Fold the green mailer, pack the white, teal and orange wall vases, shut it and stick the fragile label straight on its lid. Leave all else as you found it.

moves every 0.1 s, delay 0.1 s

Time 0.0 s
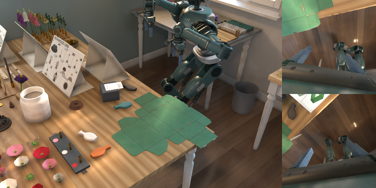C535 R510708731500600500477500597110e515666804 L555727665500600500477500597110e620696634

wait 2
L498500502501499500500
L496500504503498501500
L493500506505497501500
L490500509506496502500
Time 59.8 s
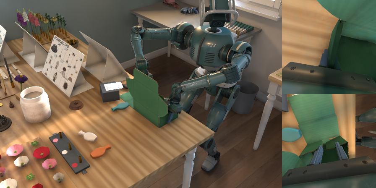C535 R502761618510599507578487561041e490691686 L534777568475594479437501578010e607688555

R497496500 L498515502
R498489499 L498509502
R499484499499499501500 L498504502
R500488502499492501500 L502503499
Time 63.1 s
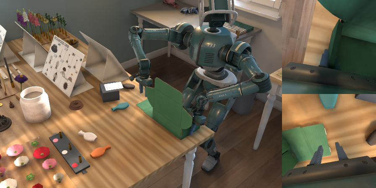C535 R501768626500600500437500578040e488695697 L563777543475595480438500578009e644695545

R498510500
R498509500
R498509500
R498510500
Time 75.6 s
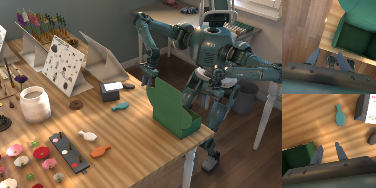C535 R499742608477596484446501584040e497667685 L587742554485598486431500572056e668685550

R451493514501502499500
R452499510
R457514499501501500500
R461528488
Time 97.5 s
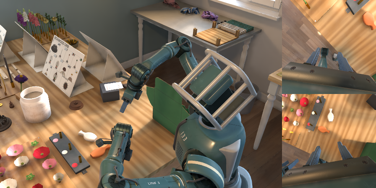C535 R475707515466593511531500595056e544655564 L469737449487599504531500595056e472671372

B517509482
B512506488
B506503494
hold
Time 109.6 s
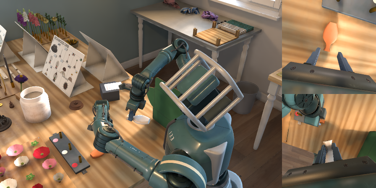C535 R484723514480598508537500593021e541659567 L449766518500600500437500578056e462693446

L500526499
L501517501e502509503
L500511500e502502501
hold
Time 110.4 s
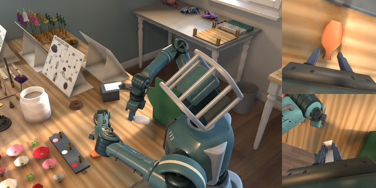C535 R484723514480598508537500593021e541659567 L449778518499600500437500578056e463700447

L500500500500500500460
L500500500500500500461
hold
hold
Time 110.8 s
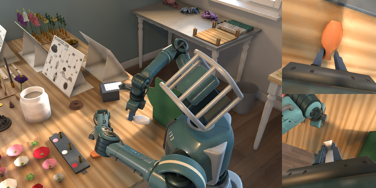C535 R484723514480598508537500593021e541659567 L449778518499600500437500578029e463700447

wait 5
L500501500
hold
hold
L500502500
L500501500
L500497500
L500488500
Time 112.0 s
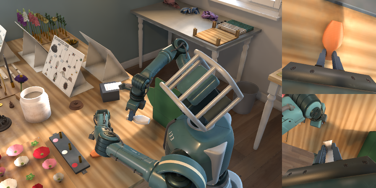C535 R484723514480598508537500593021e541659567 L449778518499600500437500578021e463700447

L500468500
L499451500
L500444500e500470494
L500450500e503472497
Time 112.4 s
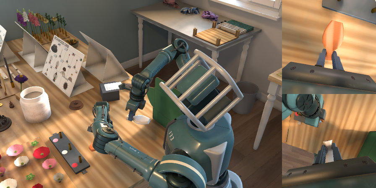C535 R484723514480598508537500593021e541659567 L449762518499600500437500577021e462693445

L500469500
L500487500
L500497500
hold
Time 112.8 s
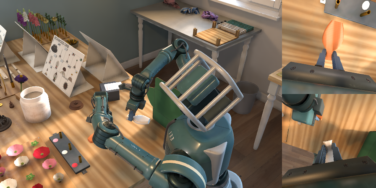C535 R484723514480598508537500593021e541659567 L449751518500600500437500578021e463686444

hold
L504498477
L508497454500501500500
L509495445500504500500e480479446
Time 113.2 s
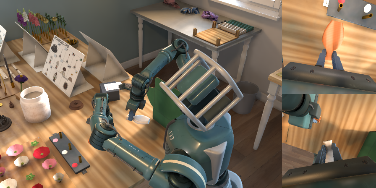C535 R484723514480598508537500593021e541659567 L450751511499600500437500578021e461684441

L510496447500508500500e486481450
L509497451499513501500
L508497455499516502500
L507497459499518502500
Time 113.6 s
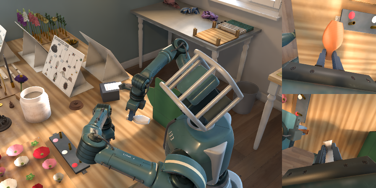C535 R484723514480598508537500593021e541659567 L454749490498600500449499586021e453676418

L507497460499519502500
L506497464499519503500
L505498469499519503500e502494471
L505498473499519503500
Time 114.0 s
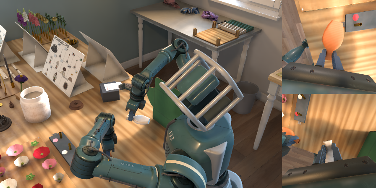C535 R484723514480598508537500593021e541659567 L456748473494600501475498597021e452674402

L504498478499518502500
L503499480499519502500
L503499480499519503500
L504498480499518503500
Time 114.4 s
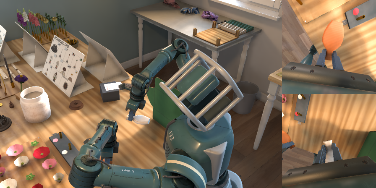C535 R484723514480598508537500593021e541659567 L458748463491600502504498600021e453673391

L504498480500518503500
L503499481500518502500
L503499482499517502500e506500479
L502499489499511502500
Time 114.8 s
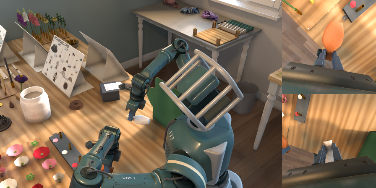C535 R484723514480598508537500593021e541659567 L459747455488599505531499595021e454675381

hold
hold
hold
hold
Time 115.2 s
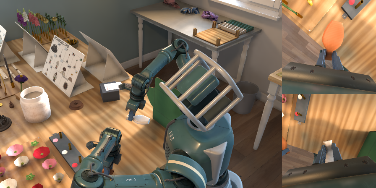C535 R484723514480598508537500593021e541659567 L460747453487599505537500593021e456674378

B498499503
B492496509
L501499500 B486493516
B480490522
B475487528
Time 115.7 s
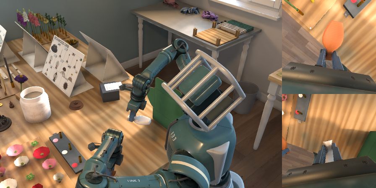C535 R486723512480598507534500594021e542659567 L463747451487599505535500594021e461674376

B469484535
B465482540
B460479546
B456476551
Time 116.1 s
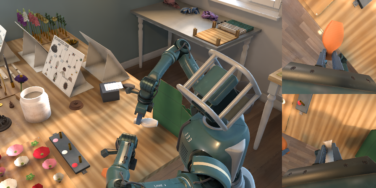C535 R494723506480598505525500597021e544659566 L478747443486599503525500597021e483674368

B452473556
B448471560
B446470564
B443469566
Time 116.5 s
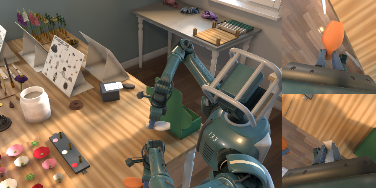C535 R509723498479598502508500600021e548659566 L503747433486599501509500600021e521674361

B441467569
B439465571
B437464574
B436464575
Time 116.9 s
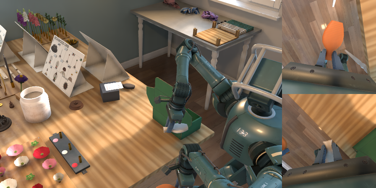C535 R528723492479598498487500599021e553659567 L536747427486599498488500599021e569674360

B437465574
B438464574
B439465572
B439466571
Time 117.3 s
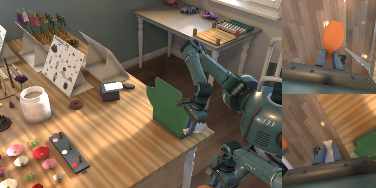C535 R551723490480598493465500594021e558659568 L573747429487599495466500594021e620674370

B440467570
B442468567
B445469564
B449471560
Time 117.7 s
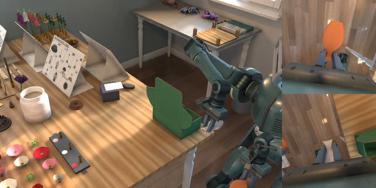C535 R572723493482598489446500584021e562659571 L607747438488599492446500584021e665674391

B451473557
B455476552
B459478548
B464481542
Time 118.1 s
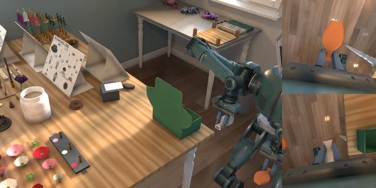C535 R588723499484598486432500574021e565659574 L632747451490599490433500574021e698674414

B468484536
B473486531
B479489524
B485492518
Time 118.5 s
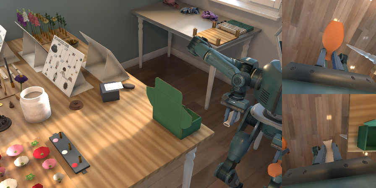C535 R598723504486598484424500565021e567659576 L647747461491599489425500566021e717674432

B490495511
B495498505
hold
hold
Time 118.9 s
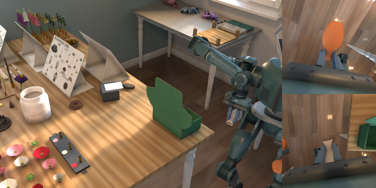C535 R601723506487598483422500563021e567659577 L652747465491599489422500563021e722674439

hold
hold
hold
B500499500
B499496500
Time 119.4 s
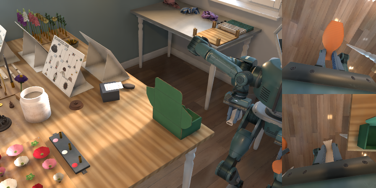C535 R601723506487598484422500563021e567659577 L652747465491599489422500563021e722674439

B497493500
B496490500
B495488501
B494485501
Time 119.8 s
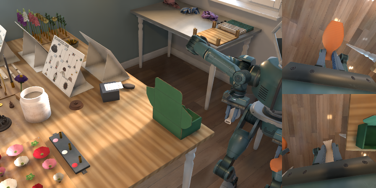C535 R600723509487598484422500563021e566659579 L650747468491599489422500563021e721674441

B493482501
B492480501
B491478501
B490475501
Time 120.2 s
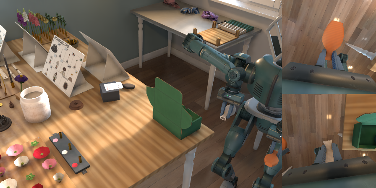C535 R595723516487598483422500562021e562659586 L646747476491599489422500563021e717674448

B489472501
B488471501
B487469501
B487467501
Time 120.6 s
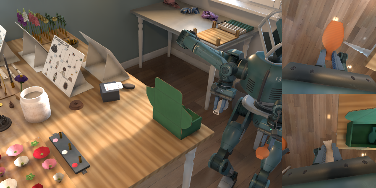C535 R589723528487598483422500562021e556659597 L640747487491599489422500562021e711674460

B486466501
B486464501
B485463502
B485462502
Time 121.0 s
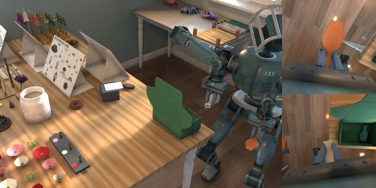C535 R581723542487598483421500562021e547659610 L632747501491599489422500562021e704674474

B485462501
B485461501
B484461502
B484460502
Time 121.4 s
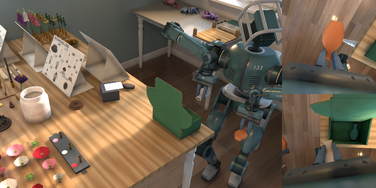C535 R571723559487598483421500561021e536659629 L622747519492599489421500562021e693674494

B484461501
B484460501
B485461502
B485462502
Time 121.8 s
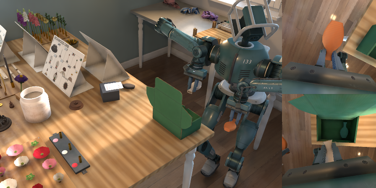C535 R563723573487598483421500561021e529659641 L614747533492599489421500561021e686674506

B485463501
B485464501
B486466501
B487467501
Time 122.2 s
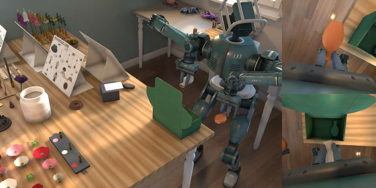C535 R555723588487598483421500561021e520659656 L606747548492599489421500561021e678674521

B488468501
B488470502
B488471502
B490474501
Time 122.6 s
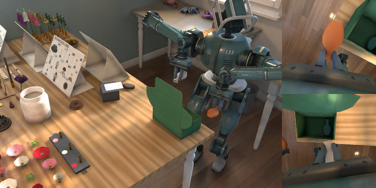C535 R547723600487598483420500560021e512659668 L599747560492599489420500561021e671674534

B491477500
B492479501
B492481501
B493484501
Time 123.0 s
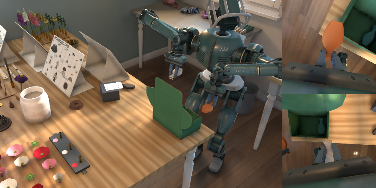C535 R542723609487598483420500560021e506659677 L594747569492599489420500560021e665674544

B494487500
B496490500
B497492500
B498495500
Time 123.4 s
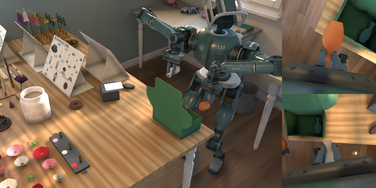C535 R539723614487598483420500560021e503659683 L591747574492599489420500560021e662674550

hold
hold
hold
hold
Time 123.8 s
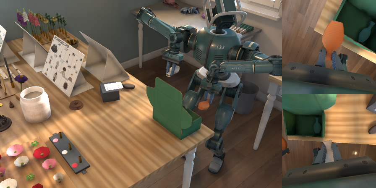C535 R539723614487598483420500560021e502659684 L590747575492599489420500560021e662674551

hold
L483502489502505498500
L465505479504510496500
L458507475504511496500
L459507476504511497500
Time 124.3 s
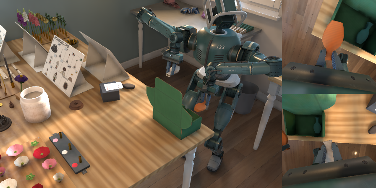C535 R539723614487598483420500560021e502659684 L583748571494600493425501566021e655676550

L460510476504511497500e463512502
L464516478503511497500
L477530486501507498500
L491542495
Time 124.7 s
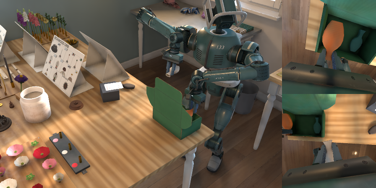C535 R539723614487598483420500560021e502659684 L566753561500600500437500578021e639682551

L498546499500501501500e492523498
L500542500e493519499
L501529500500500500500
L500514500
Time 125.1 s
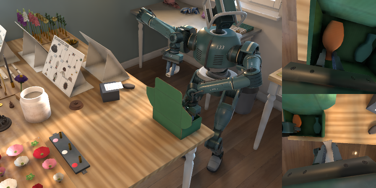C535 R539723614487598483420500560021e502659684 L564772559500600500439500579021e634692550

L499508500
L500508500
hold
hold
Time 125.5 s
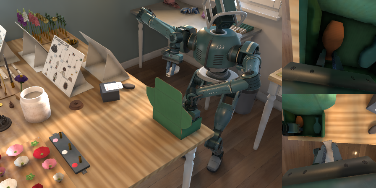C535 R539723614487598483420500560021e502659684 L564777559500600500439500579021e633695551

hold
hold
L500501500500500500529
hold
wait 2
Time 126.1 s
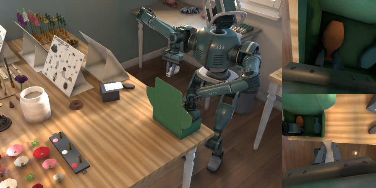C535 R539723614487598483420500560021e502659684 L564777559500600500439500579030e633695551

hold
hold
hold
hold
R500506489500502500500 L500494500
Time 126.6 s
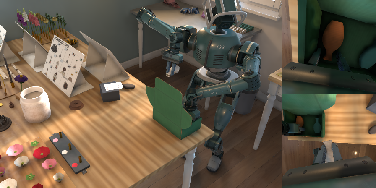C535 R539723614487598483420500560021e502659684 L564777559500600500439500579050e633695551

R501516470500505500500 L500483500
R502524456499506501500 L500469500
R502526451498507501500 L500456499e508477501
R501525452498507501500 L503448496500502500500e510472502
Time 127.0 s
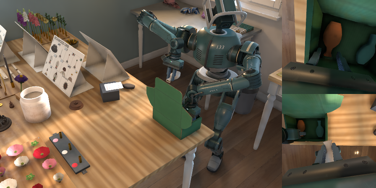C535 R539729603486598484424500565021e504660672 L564770559500600500439500579050e635692550

R501525452499507501500 L508447491500507500500
R501525452499507501500 L514452485500512500500
R501526451498507501500e520517458 L518455478500515500500
R501527453498507501500e522519461 L520459474500518499500
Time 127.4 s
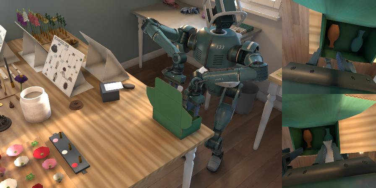C535 R539741583482597485431499573021e511666652 L567748555499600500447500585050e642681551

R501529455498507501500e523523463 L519462470500519499500
R501536465498505500500 L515469463500519500500
R501544481499502500500 L508479455500518500500
R500549493499501500500 L500490450499517499500
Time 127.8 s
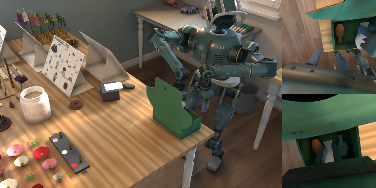C535 R539757563480597485439500579021e521679635 L575730539499600500475499597050e650678550

R500547499 L492500449499516499500e476506502
R500535500 L484508453499514500500e466509504
R500520501 L477515459499512500500e456515507
R500509500 L477518469499509500500
